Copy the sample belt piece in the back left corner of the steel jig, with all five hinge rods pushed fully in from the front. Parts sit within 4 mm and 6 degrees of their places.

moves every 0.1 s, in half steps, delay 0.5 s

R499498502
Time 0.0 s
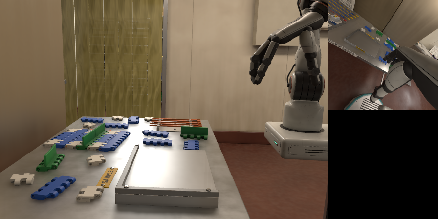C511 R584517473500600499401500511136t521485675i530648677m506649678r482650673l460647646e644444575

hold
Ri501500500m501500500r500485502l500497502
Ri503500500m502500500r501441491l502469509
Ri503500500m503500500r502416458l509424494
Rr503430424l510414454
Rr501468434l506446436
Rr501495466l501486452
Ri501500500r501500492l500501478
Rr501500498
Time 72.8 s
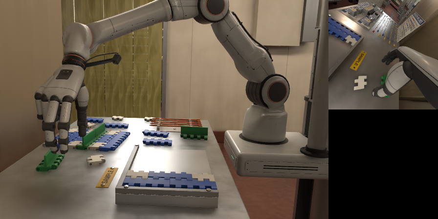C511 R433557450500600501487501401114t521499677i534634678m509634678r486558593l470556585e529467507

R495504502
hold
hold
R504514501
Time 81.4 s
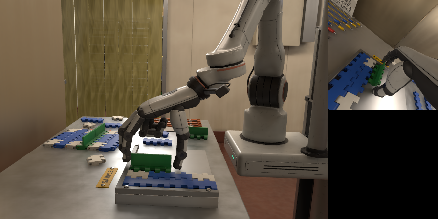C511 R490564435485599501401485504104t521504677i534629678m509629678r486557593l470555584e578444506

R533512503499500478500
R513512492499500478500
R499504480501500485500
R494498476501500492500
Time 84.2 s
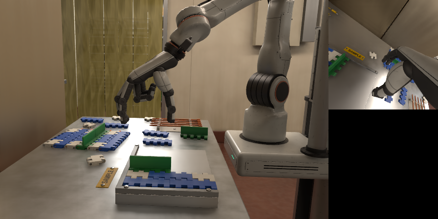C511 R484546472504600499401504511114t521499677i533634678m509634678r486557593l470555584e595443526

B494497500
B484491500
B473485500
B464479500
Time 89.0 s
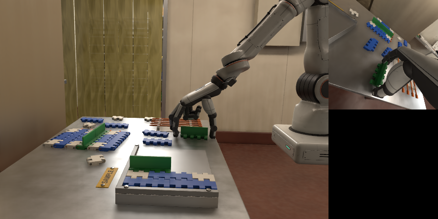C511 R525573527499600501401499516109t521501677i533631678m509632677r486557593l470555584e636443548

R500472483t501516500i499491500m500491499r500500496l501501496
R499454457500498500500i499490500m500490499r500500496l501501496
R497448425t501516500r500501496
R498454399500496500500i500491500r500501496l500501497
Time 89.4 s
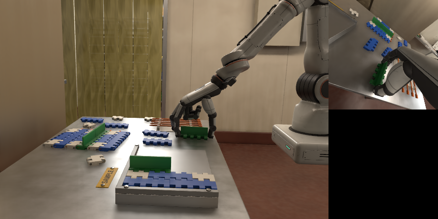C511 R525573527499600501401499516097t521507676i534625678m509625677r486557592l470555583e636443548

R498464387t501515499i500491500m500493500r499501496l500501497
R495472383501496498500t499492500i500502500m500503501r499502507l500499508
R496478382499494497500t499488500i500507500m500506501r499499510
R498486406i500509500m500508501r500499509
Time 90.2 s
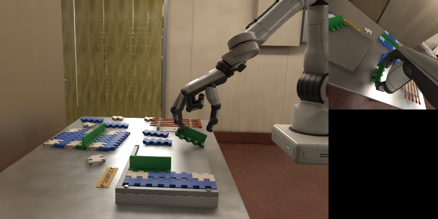C511 R523559495499600502401499513074t522521676i533616678m509616678r486558588l470556580e635444544

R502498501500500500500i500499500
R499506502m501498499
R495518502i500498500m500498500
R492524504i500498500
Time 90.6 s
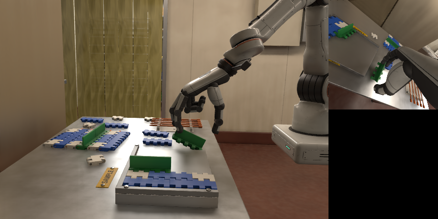C511 R523557486500600501401499511089t521513676i534623678m509623679r486557594l470556585e631445540

R492524505i500498500
R492522504m500499500
R493520502
R495516502i499499500
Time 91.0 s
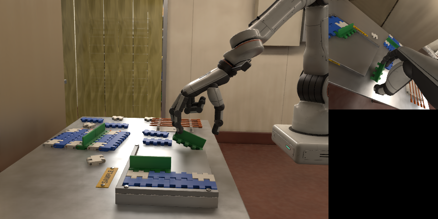C511 R523559486500600501401499511088t521513676i534622678m509622678r486557594l470556585e631445540

R497512503
R499508504
hold
hold
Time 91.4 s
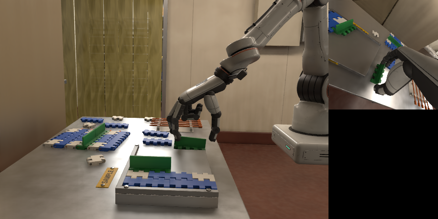C511 R521564486500600502401500511087t521513676i534620678m509620678r486557594l470556585e627446537

Ri500505500
Ri499500501
Ri498497501
Ri498497501
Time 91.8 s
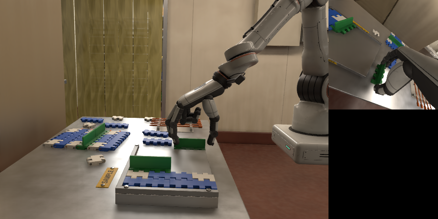C511 R520567486500600501401499511086t521513676i533620678m509620678r486557594l470556585e625446536

Ri498498501
Ri499500500
Ri499502500
Ri500505500
Ri501506500
Ri502507499
Ri502507499
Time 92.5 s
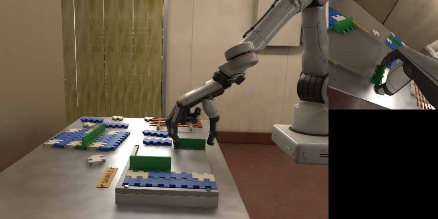C511 R520567486499600501401499511086t521513676i532620679m509619678r486557594l470556585e625446536

hold
Ri500499501
R502500501t500492500i499499499m500509500
R502504501t500486500i499504499m500517500
R501506503i499507498m500519499
R501506503i500507499m500513499
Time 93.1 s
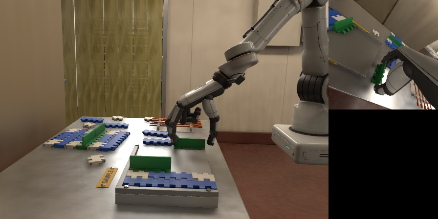C511 R520567486500600501401499511091t521513676i534629679m509620678r486557594l470556585e625446536

R499504504i500503500m500501500
R496502505500498500500i500500501m500495500
R493500508498496499500m500494501
R492498510498494499500
R492498510498494499500
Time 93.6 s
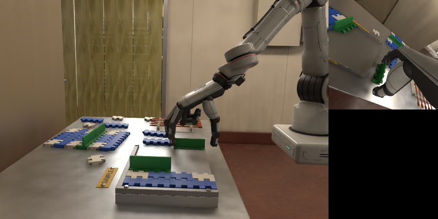C511 R520568486500600501401499511112t521501676i534632678m509636678r486557594l470556585e624447536

R495498509
R496498505499498502500
R499498504
hold
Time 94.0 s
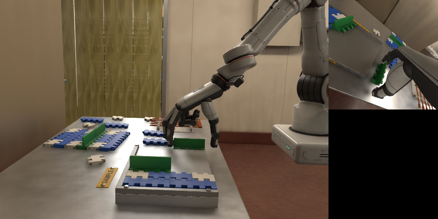C511 R519569487500600501400500510115t521498676i534635678m509635678r486557594l470556585e624447536

hold
hold
R501508503498500499500
R501516504
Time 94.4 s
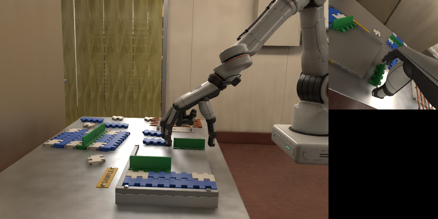C511 R517569488500600500400500506115t521498676i534634678m509634678r486557594l470556585e623447536

R501518504
R501514503
R502508501
hold
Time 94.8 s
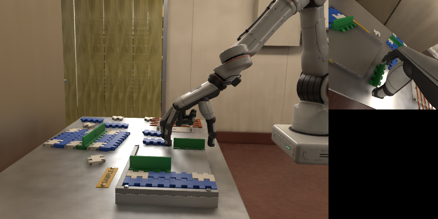C511 R517569488500600500400500506115t521498676i534634678m509634678r486557594l470556585e623447537

hold
Rt500504500i500498500m500497500
Rt500510500i500493500m500492500
Rt500513500i500489500m500488500
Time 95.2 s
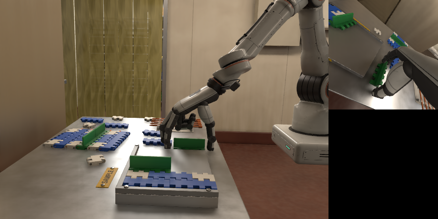C511 R517572489500600500400500506114t521498676i534634678m509634678r486557594l470556585e621447536

Rt500506500i500489500m500488500
R503502503t500503500i500501500m500499500
Rt501508500i500499500m500499500r500500498l500500498
Rt501516500i500497500m500497500r500500496l501500496
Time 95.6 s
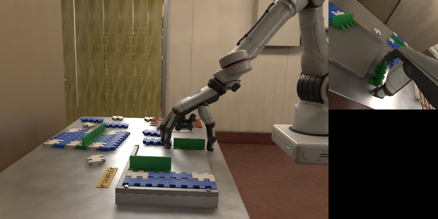C511 R517573488499600500400499506111t521501676i533633678m509633678r486557594l470556585e621448535

Rt501516500i500494500m500495500r500500496
R502498501t500517500i499491500m500492500r500500496l501501496
R502476494m500491500r500500496l501501496
R502450482r500501496
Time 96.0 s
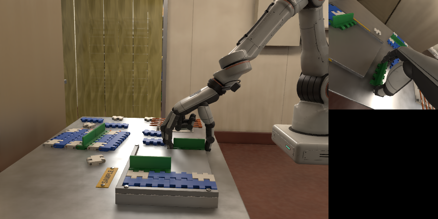C511 R517573488499600500400499506097t521507676i534626678m509625677r486557594l470556585e621448535

R504434448r500501496l500501497
R507434415i500492500r500501496l500501497
R510450391501498498500
R511468381r500501496l500501497
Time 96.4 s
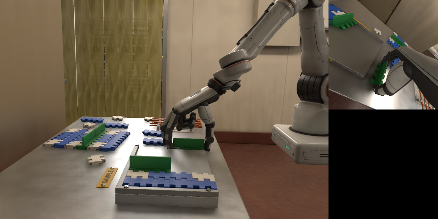C511 R517572488500600500400500506095t521510676i534626678m509626678r486557589l470556580e621448536

R512484379
R512492379
R511504383r499502499l500501499
R509514393497496501500
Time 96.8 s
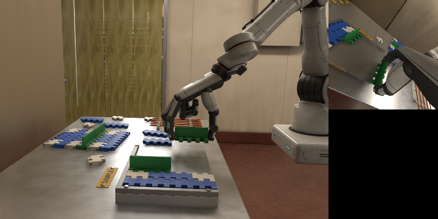C511 R518559474500600500400500506094t521510677i534626678m509626678r486558584l470558576e624447535

R508520420
R504520453r500502499
R503512480
hold
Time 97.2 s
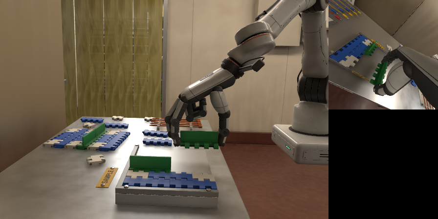C511 R520556447501600501400501506094t521510677i534626678m509626678r486559580l469559573e619452522

hold
hold
hold
hold
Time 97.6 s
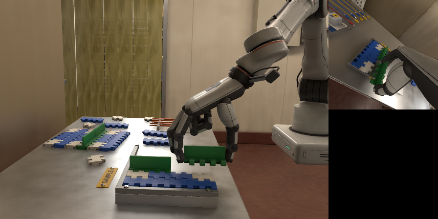C511 R521561431501600501400501504094t521510677i534626678m509626678r486561580l469560573e615459511

R504506499500502500500
R509514499
R506520500
R503518503
R501510503
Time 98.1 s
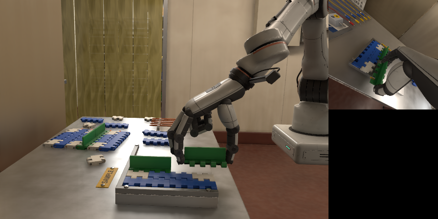C511 R522561431500600500400500504094t521510677i534626678m509626678r486561579l469560572e615459511

hold
hold
hold
hold
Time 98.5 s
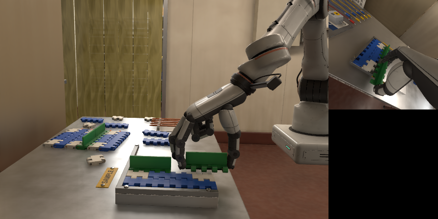C511 R522565431500600500400500505094t521510677i534626678m509626678r486561579l469560572e614460510

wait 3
Rt501508500i500496500m500496500
Rt500501500i500499500m500499500
Rt500499500i500501500m500501500
Rt500499500i500502500m500502500
Rt500499500i500503500m500503500
Rt500498500i500503500m500503500
Rt500497500
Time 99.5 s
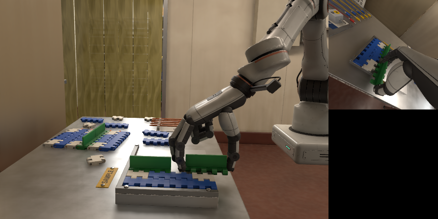C511 R522566431500600500400500505095t521510677i534626678m509626678r486561579l469560572e614460509

Rt500496500i500501500m500501500r500499502l500499502
Ri500499500r500500505l501497507
Rt500499500m500499500r500499506l500498505
R504494501500500506500r500495507l501498507
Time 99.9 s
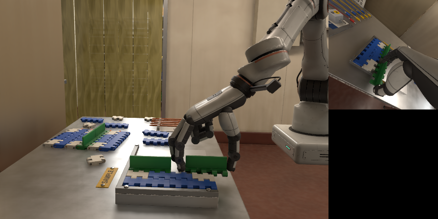C511 R522566431500600500400500505099t521508676i534628678m509628678r486561579l469560572e614460509

R506488502501500515500r500496506l501499506
R508484503501504520500r500498506l501498504
R507488505502510518500r500501505l501500502
R502492507502514513500r500500503l501500502
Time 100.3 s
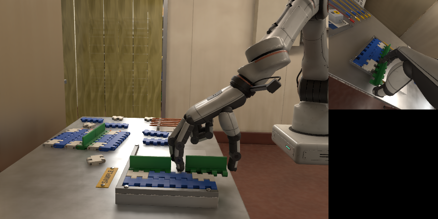C511 R522566431500600500400500505105t521504677i534629678m509630678r486561583l469557577e614460509

R496496505502518507500r500500502
R487498506501516503500
R477498504
R469498504
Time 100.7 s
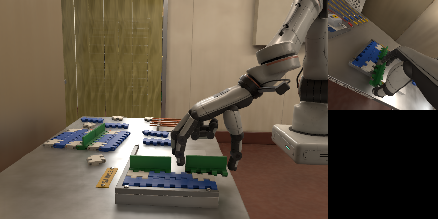C511 R523563431489599500401489507104t521504677i534629678m509629678r486557591l469555583e617459510

R469498504
R477500504
R484498503
R490496503
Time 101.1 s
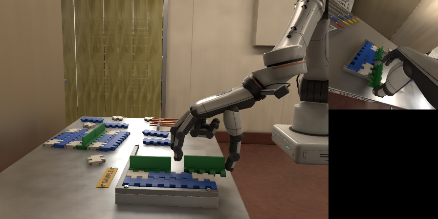C511 R520563432485599503403485518104t521504676i534629678m509629678r486557594l470556585e617460507

hold
R503498503
R509498505
R514498516
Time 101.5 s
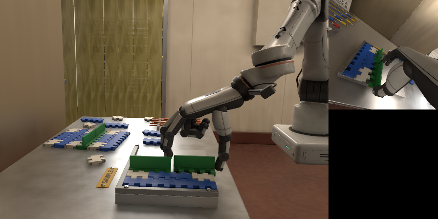C511 R514563432486599503403485518104t521504676i534629678m509629678r486557594l470556585e613462506

R514498531
R525496537499496497500
R544494531498488493500
R559494526499484491500
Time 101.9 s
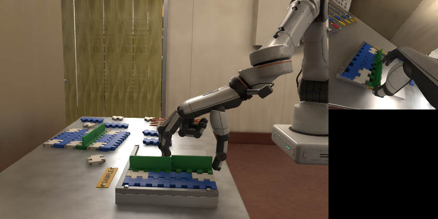C511 R514563433485599503403485518104t521504676i534629678m509629678r486557594l470556585e613463506

R563498525500482489500
R553506519499486485500
R533512508499494478500
R513510492501500479500
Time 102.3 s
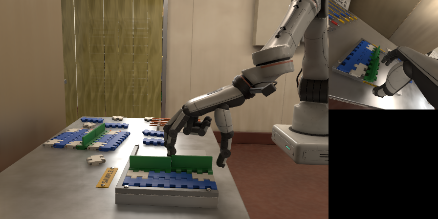C511 R518563438486599502402486516104t521504676i534629678m509629678r486557594l470556585e616459510

R499504480500500487500
R494498476498500493500
R493496478499500496500
R495496483499500496500
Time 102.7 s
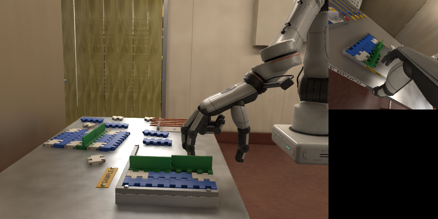C511 R531564443495600500400495504104t521504676i534629678m509629678r486557594l470556585e622452519

R498496489
R498498499
R501498509i500501500
R502498513
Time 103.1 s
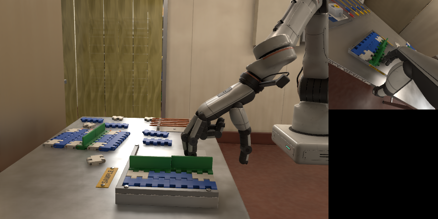C511 R531565438504600500400504505104t521504676i534629678m509629678r486557594l470556585e620454516

hold
hold
hold
R494482521t500506500i500494500m500494500
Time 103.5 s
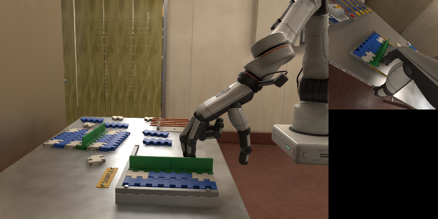C511 R530565436505600500400505505104t521504676i534628678m509629678r486557594l470556585e618456514

R487466548t500512500i500488500m500489500
R477462581t500512500i500488500m500488500
R471470604500502500500t500511500i500488500m500488500
R465476619499502502500t500510500i500495500m500495500
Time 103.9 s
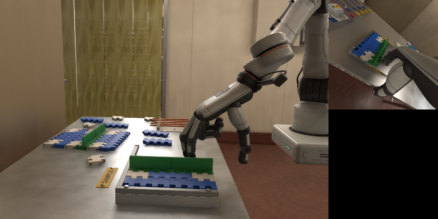C511 R531565438505600500400505504104t521504676i533629678m509629678r486557594l470556585e618455515

R464480623t500503500i500495500m500495500
R465486621502502501500t500502500i500496500m500496500
R464488623t500499500i500499500m500499500
R464490623t500505500i500498500m500498499r500500499l500500499
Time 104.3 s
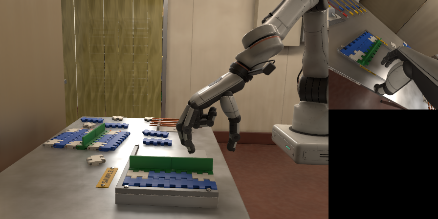C511 R527559450505600500400505504081t521515677i533617678m509617678r486557594l470556585e621451522

R465492621501502503500t500501500m500499500r499500500l500499500
R465494621t500502500m500498500l500500499
R466494624t500507499i500495499m500495499r500501497l500500497
R463496625501502503500t500501500i501500500m500499500r500501500l501500500
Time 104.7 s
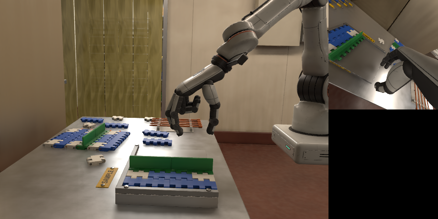C511 R518555477504600499400504505068t521521677i533610678m509610678r486557594l470556585e625447535

R464498623i500501500m500501500r500500501
R463500625
R463500625503502503500l500500501
R465502621t500499500
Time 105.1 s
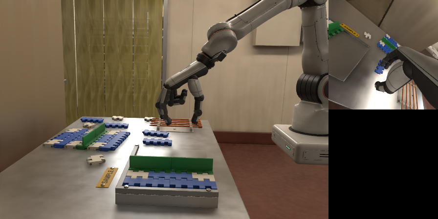C511 R510554504504600499400504506064t521523677i533609678m509609678r485557594l470555584e627445543

R465502621501502503500
R465506621501502503500
R464508623
R467512622503502503500
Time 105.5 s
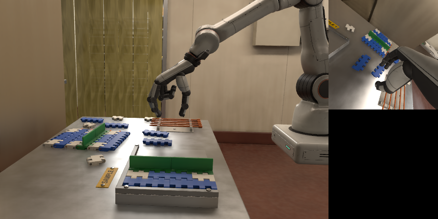C511 R501554532503600499400503506063t521525677i533609678m509609678r486557594l470555584e626445548

R467516620
R467522616501502503500
R469528604
R479534575
